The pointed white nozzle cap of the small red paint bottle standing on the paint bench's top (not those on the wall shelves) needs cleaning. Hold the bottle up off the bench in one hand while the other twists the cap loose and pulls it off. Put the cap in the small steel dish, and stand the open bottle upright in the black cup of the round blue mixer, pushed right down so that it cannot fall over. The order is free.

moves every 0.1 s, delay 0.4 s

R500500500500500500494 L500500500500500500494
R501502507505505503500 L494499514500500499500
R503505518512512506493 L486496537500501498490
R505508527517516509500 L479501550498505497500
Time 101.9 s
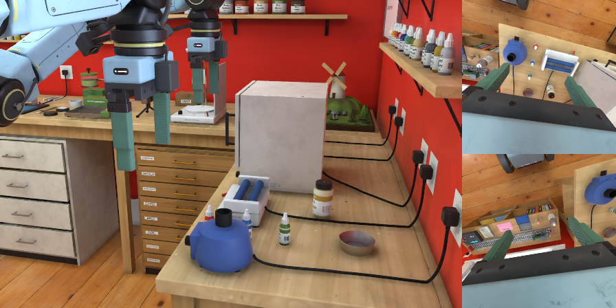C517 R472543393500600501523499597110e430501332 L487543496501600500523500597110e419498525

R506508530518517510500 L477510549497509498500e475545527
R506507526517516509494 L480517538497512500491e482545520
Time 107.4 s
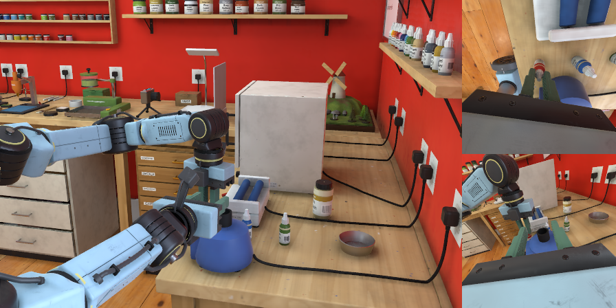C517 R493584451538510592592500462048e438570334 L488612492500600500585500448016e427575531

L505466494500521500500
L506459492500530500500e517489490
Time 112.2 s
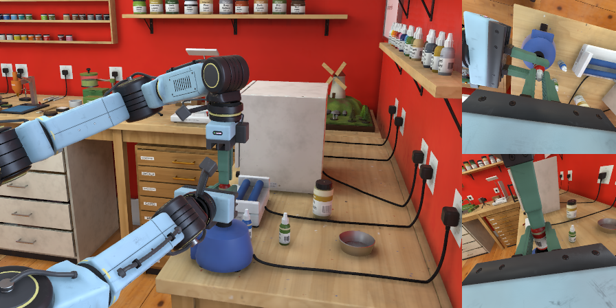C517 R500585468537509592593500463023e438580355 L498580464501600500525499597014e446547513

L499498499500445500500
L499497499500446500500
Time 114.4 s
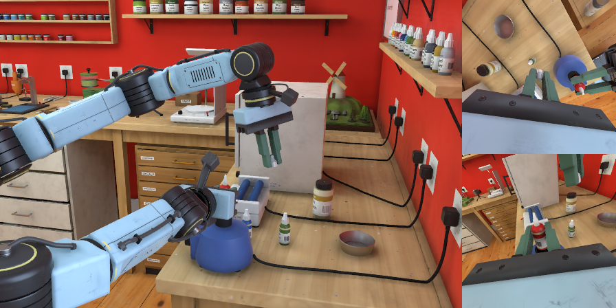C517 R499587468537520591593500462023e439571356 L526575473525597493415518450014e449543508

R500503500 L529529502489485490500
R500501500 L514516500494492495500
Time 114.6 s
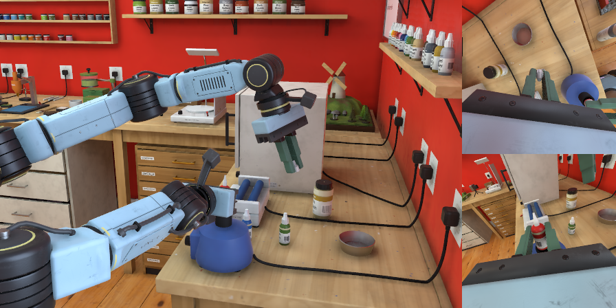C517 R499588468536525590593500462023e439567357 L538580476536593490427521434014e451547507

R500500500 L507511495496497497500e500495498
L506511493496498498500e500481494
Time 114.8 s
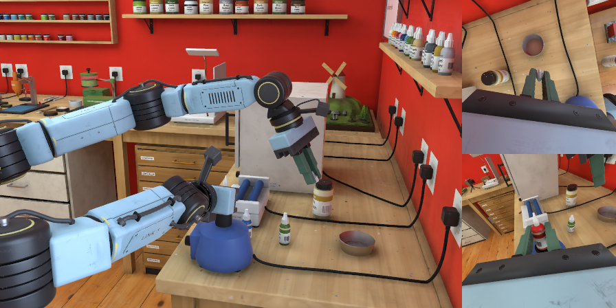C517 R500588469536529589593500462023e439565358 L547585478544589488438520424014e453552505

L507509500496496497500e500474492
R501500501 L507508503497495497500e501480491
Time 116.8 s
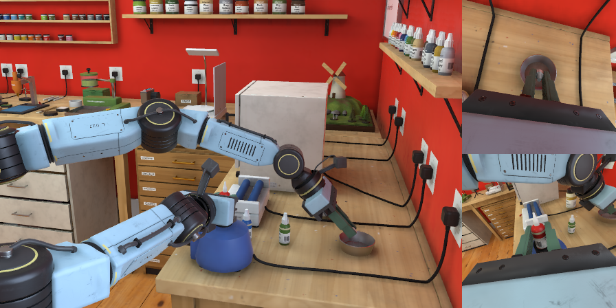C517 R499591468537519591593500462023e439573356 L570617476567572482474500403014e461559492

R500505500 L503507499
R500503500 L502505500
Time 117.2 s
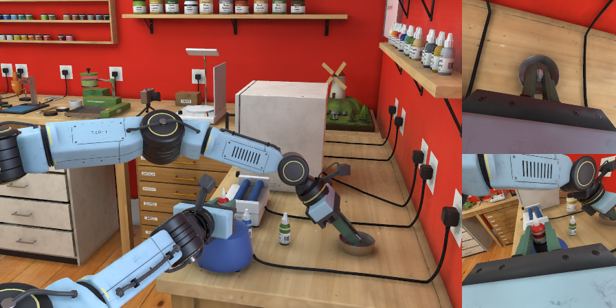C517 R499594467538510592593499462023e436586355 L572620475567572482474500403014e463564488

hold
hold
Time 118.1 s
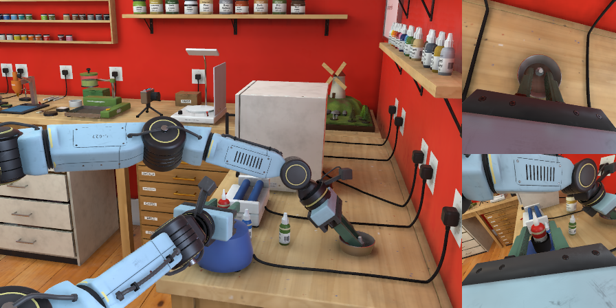C517 R499594467538510592593500462044e436587355 L574622475567572482474500403023e464567486

R494497483500500500503 L490483502
R490494474 L486473503
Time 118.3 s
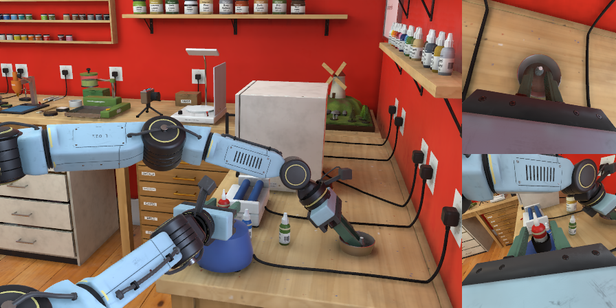C517 R499594467538510592593500462043e436587355 L573622475567572482474500403023e463567486

R487491470 L483468503500500500511e488459518
R487488467 L482463505e486455514
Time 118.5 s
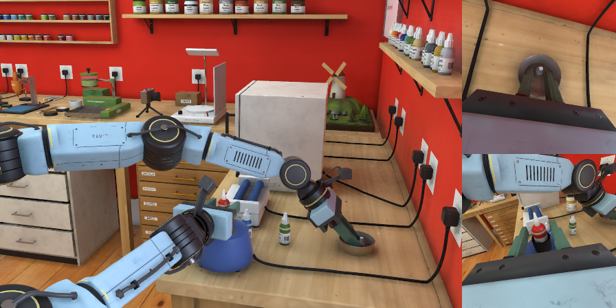C517 R499594467538510592593500462043e436587355 L573622475567572482474500403023e463567486

R487486469 L486470506499501501500e488469510
R491491480 L494486504e495489505
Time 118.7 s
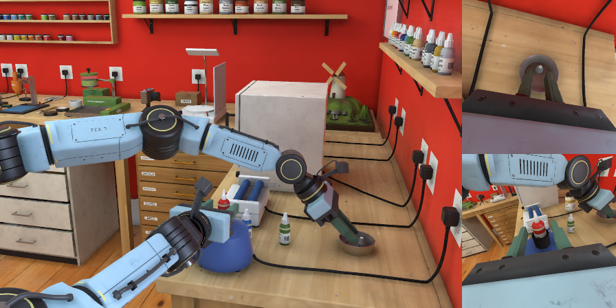C517 R497593462538510592592500462046e437584350 L571618476567572482474500403023e462562490

R497497494500499500503 Le498499501
hold
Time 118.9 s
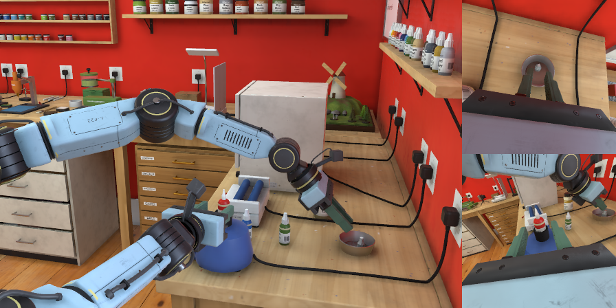C517 R494591455538510592592500462046e438579342 L567610477568572483474501403031e459553494

hold
L500498499
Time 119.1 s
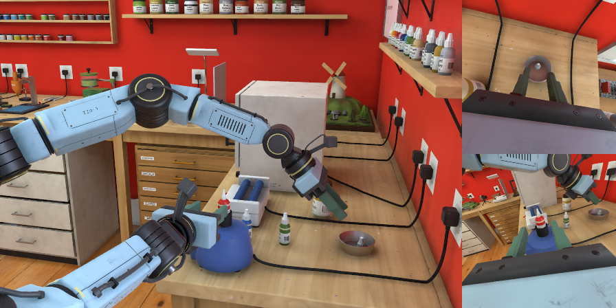C517 R492589450538510592592500462046e438573334 L564605478567571482474500403034e456546497

hold
hold
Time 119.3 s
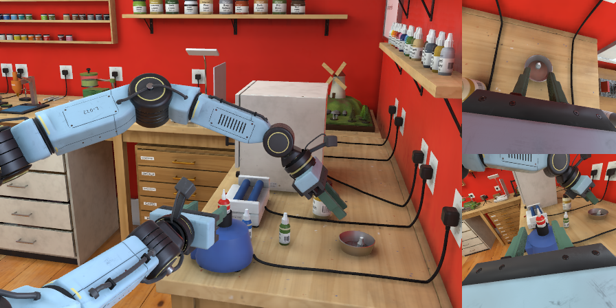C517 R492588449538510592593500462049e438572332 L564605478567572481473499404034e456546497

hold
hold
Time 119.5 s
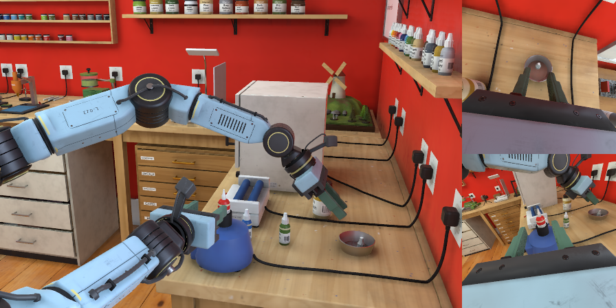C517 R491588449538510592593500462049e438573332 L564605478567572481473500404034e456546497

hold
hold
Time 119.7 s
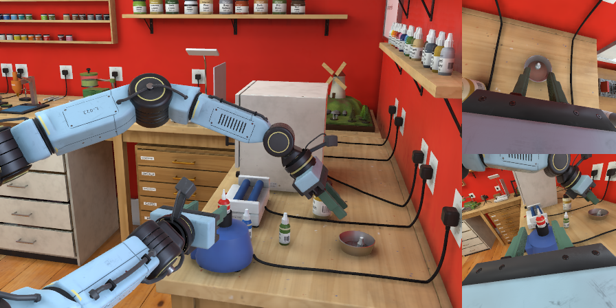C517 R491588449538510592593500462049e438573332 L564604478567572481473500404034e456545497

hold
hold
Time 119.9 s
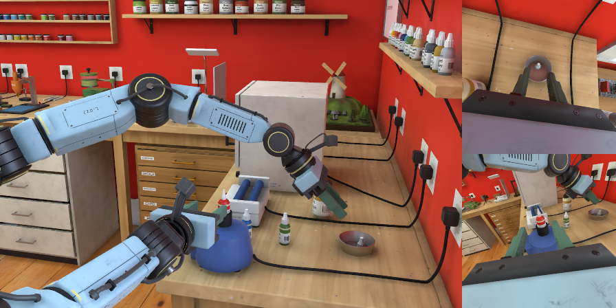C517 R491588449538510592593500462049e438573332 L564604478567572481473500404034e456545497

hold
hold
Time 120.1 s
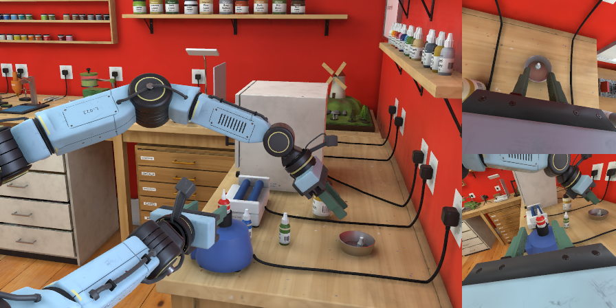C517 R491588449538510592593500462049e438573332 L564604478567572481473500404034e456545497

hold
hold
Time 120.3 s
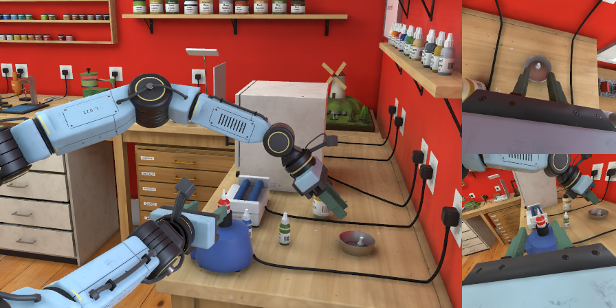C517 R491588449538510592593500462049e438573332 L564604478567572481473500404034e456545497

done
